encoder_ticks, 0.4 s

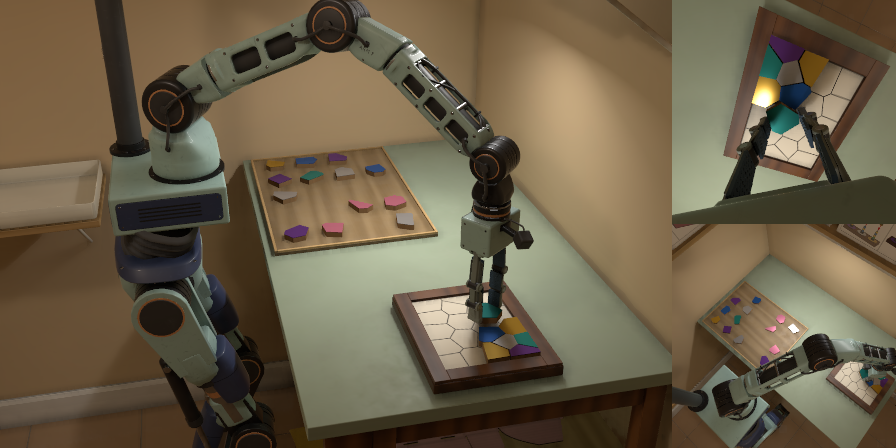R joints 27 59 -15 71 16 52 10, 530 -360 73, 0 -1 -100, -82 -58 1, 49. Torso joints 412. Base. Camera 39 -1551 907, 16 87 -47, 98 -20 -3
2356,2719,1880,2860,2226,2635,2162,49,412,0,0,2048

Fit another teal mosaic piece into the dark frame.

2353,2727,1882,2859,2226,2628,2160,45,412,0,0,2048
